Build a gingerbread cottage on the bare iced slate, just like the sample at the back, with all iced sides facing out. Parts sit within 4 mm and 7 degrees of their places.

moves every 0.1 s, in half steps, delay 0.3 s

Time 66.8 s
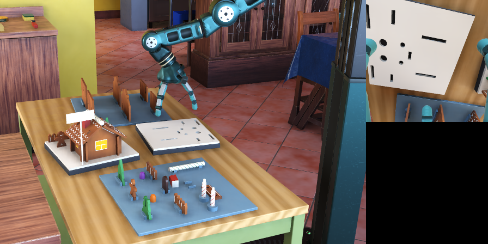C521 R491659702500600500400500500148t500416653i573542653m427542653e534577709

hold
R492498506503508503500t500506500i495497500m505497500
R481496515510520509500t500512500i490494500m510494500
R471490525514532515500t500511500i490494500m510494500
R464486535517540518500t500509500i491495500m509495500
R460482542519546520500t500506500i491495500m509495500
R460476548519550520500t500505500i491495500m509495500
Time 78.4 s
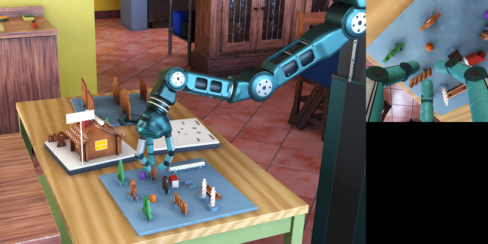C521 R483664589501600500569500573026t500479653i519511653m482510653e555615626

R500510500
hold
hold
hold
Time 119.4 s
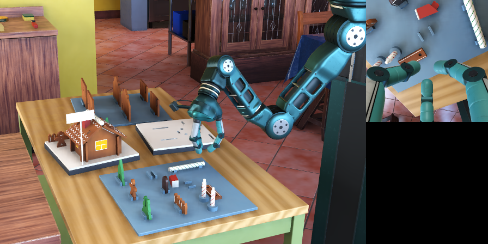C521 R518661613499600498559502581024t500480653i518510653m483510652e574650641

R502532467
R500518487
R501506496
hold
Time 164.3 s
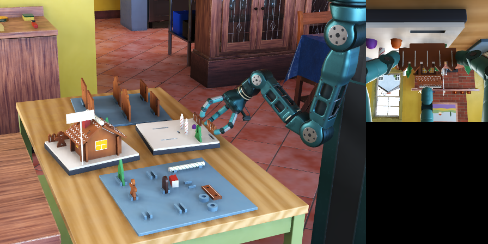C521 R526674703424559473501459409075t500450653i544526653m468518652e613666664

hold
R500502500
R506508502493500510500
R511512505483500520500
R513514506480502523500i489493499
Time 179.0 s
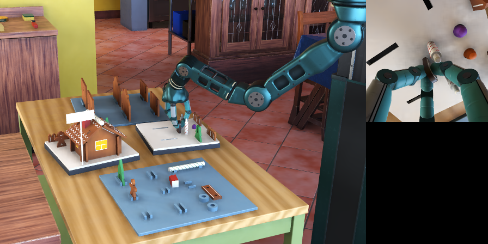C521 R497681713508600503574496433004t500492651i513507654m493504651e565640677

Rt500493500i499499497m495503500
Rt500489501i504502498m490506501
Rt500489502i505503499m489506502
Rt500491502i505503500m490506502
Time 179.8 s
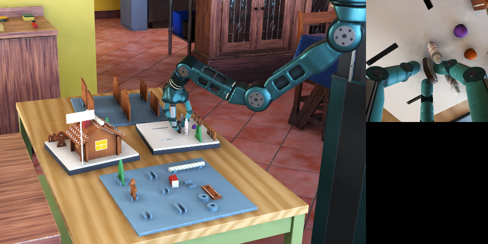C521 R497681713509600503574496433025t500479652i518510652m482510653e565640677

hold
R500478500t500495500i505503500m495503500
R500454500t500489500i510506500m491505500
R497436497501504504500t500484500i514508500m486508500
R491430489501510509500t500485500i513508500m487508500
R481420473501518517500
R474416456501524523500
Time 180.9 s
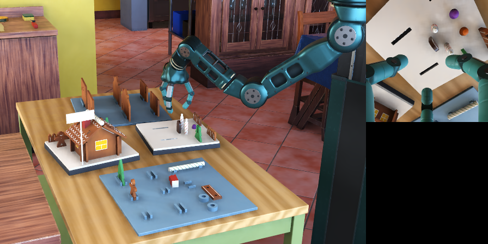C521 R493659707496600504565506424063t500460653i534520652m466520653e561636674

R470484401487518529500
R472494399485514529500
R475502398483514528500
R477508397480512525500
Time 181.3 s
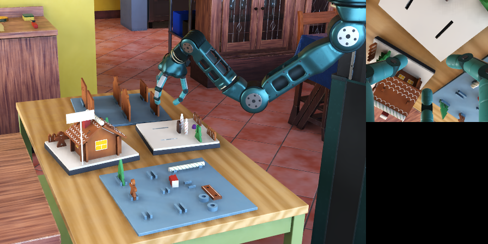C521 R485648689472596503547517413064t500460653i535520652m465520653e560637664

R482514396478510523500
R484520397476510522500
R486526397475510520500
R489530400474510515500
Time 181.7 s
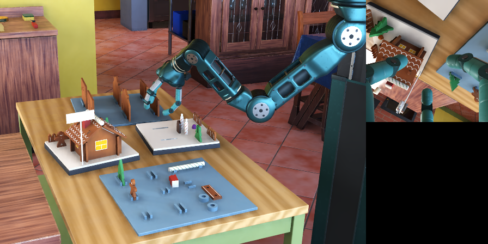C521 R478648666452588495534513407064t500460653i535520652m465520653e563641653

R491532401474508515500
R493536400475508513500
R493540400474510511500
R495544402472510508500
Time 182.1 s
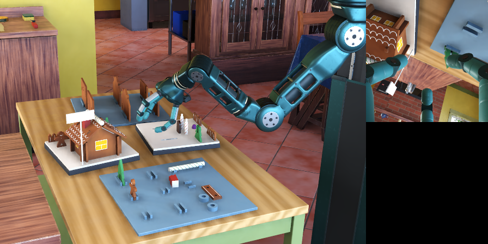C521 R475653643439578485525501403064t500460653i535520652m465520653e568645644

R496546405473508506500
R495548406474508504500
R494548410474510502500
R494548419475510501500
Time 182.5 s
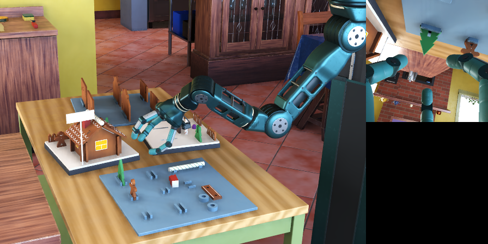C521 R473661621431568475519483403064t500460653i535520652m465520653e572647637

R494540438479508500500
R494528458487506500500
R498512480494502500500
R499504496
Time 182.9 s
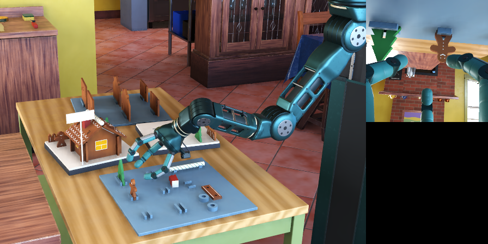C521 R471672601428561468512465407064t500460653i535520652m465520653e573646631

hold
hold
R491508495
R480516490
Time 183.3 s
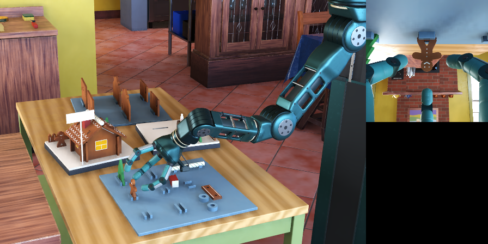C521 R471676595427559466510459409064t500460653i535520652m465520653e573645628

R478516489
R483514493
R490506497
hold
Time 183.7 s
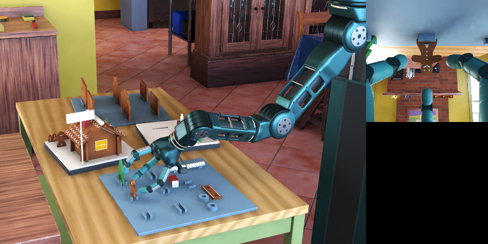C521 R468677594427559466510460409064t500460653i535520652m465520653e571643628

R500500500
hold
Rt500503500i498499500m503498500
Rt500506500i496498500m505497500
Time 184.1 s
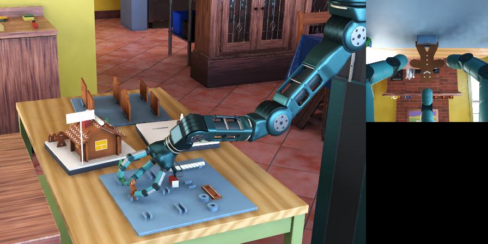C521 R466679593427559466510460409064t500460653i535520652m465520653e569641627

hold
Rt500506500i496498500m505497500
Rt500504500i496498500m504498500
Rt500502499i498499499m502499499
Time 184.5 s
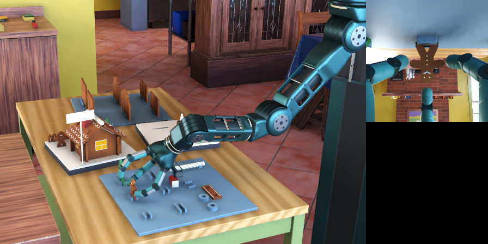C521 R466679593427559466510460409059t500462653i533519652m467519653e569641627

Rt500505498i494496498m505497498
Ri493496498m506497498
R500496500t500506498i492496498
R500480500
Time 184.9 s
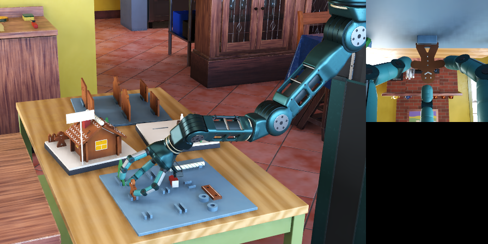C521 R466679593427559466510460409051t500466653i531518653m472516653e569641627

R501460504
R505442518
R510432536500502500500
R514428557
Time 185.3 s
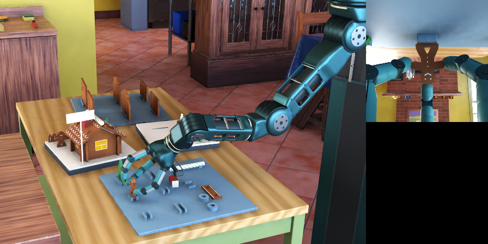C521 R466678593427559466510460409046t500467652i530517652m477513651e569640627

R516430572500502500500
R518434583
R521444588500502500500
R522452592
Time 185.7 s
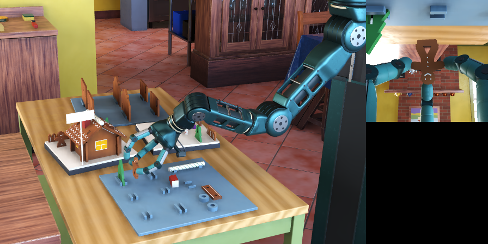C521 R468663600427559466509460409046t500467652i530517652m478513651e569642630

R522458597500502500500
R522466599
R523470601500502500500
R525476604
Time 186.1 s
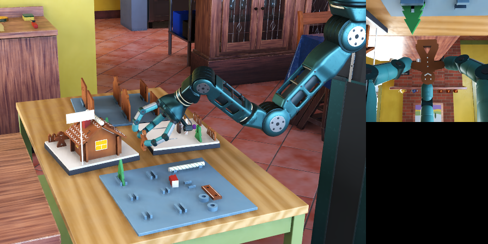C521 R473650620426559467508460409046t500467652i530517652m478513651e570646638

R523480603500502500500
R523486603
R525490604500502500500
R526496604501504498500
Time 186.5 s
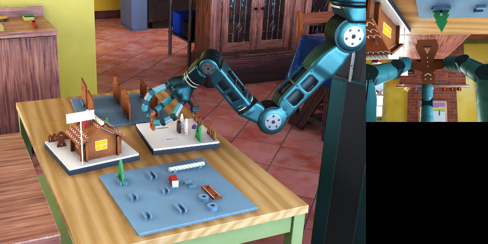C521 R478644642426559468507459409046t500467652i530517652m478513651e570648649

R526498606
R524502606500502500500
R525506604
R525512604500502500500
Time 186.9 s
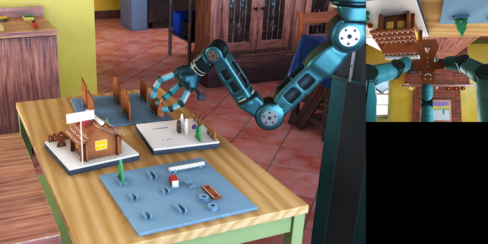C521 R484642665425559469505459409046t500467652i530517652m478513651e572649661

R525518604
R525524602502504501500
R524528599
R524534597500502500500
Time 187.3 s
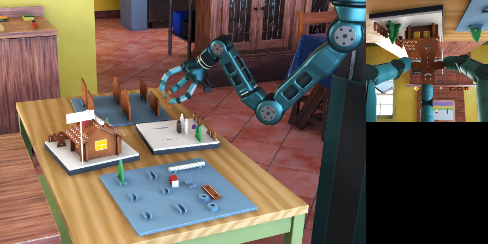C521 R489643688425559470504459409046t500467652i530517652m478513651e576650673

R524542597
R522550592500504500500
R522558586
R519566575
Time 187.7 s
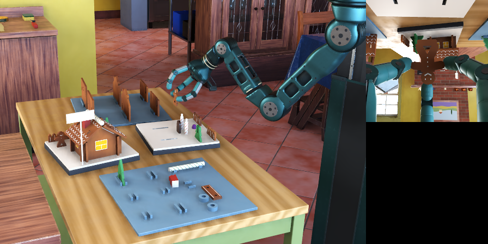C521 R495649710425559471503459409046t500467652i530517652m478513651e581650683

R516570564502504501500
R512560543
R507544525
R503522511
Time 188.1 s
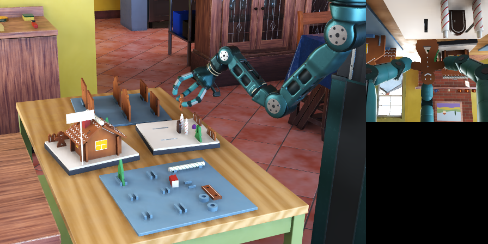C521 R499662729424559472502459409046t500467652i530517652m478513651e587650689

hold
R500500500
hold
hold
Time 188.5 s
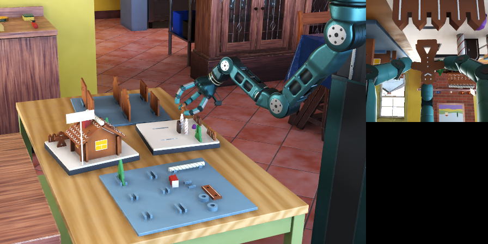C521 R501672736424559473501459409046t500467652i530517652m478513651e589651690

R495504496504500493500t500505499i492497498
R490508493510500486500
R490512493515500484500
R492514493516500482500i492497498
R493512496514500483500i492497498
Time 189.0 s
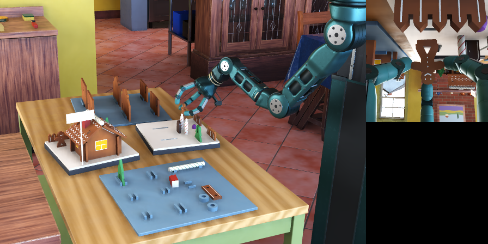C521 R501672736425561474500461408046t500467652i530517652m478513651e588651690

R496510499513500485500i492497498
R498508499i492497498
R500506500i492497498
R499504498i492497498
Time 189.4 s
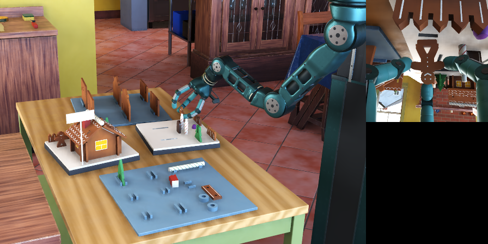C521 R499675735433572481496471404045t500467652i530517652m478513651e584649688

R497502497i492497498
R494502498i492497498
R495500496i492497498
R499500496498498501500i492497498
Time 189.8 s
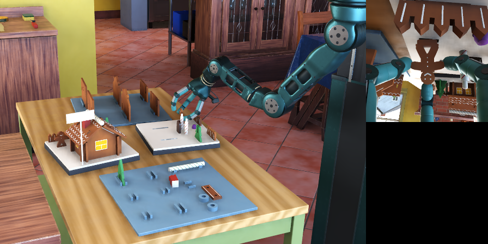C521 R499677735436575484495475403045t500467652i530517652m478513651e584649687

R506502495494498505500i492497498
R510502501488498513500i492497498
R512502508481498519500i493497498
R513504512476498522500i493498498
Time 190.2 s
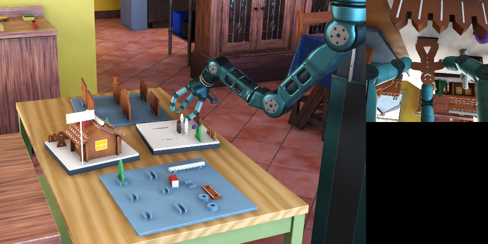C521 R498677734436575483495474404045t500467652i530517652m478513651e583649687

R513504512477500520500i493498498
R509504511488500513500i493498499
R505506506496500505500i493498499
Rt500506499i493497499m502499500
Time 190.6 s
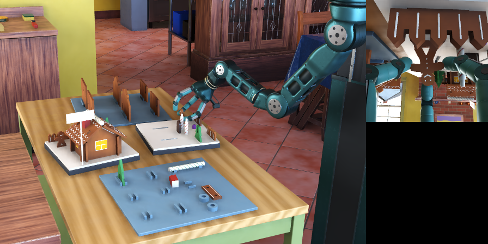C521 R500677735427563473501462408045t500467652i529517652m478513651e588651690

Ri493497498
Ri492497498
Ri493497498
Rt500503499i495498499m499500500
